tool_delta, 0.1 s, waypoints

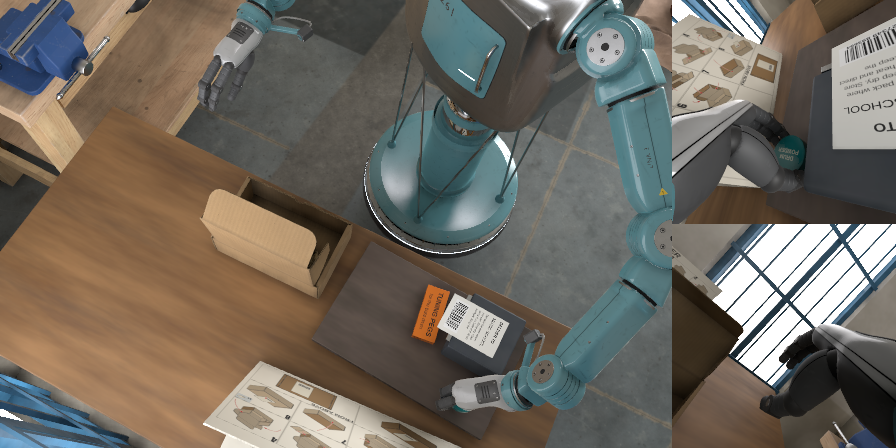R -172 981 650, -33 79 -52, -42 -61 -67, 54, tips 15 12 124, 21 82 125, 4 82 125. L 279 1210 156, 0 100 0, 99 0 13, 47, tips 15 -15 124, 21 -77 126, 4 -76 125. Base. Camera 1252, 3 92 38, 100 -3 0

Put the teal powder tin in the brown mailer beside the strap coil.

R500500501499501501501t500499500i500500500m500501500 L500500469500500500486t501484497i499512498m500506499 B500500500
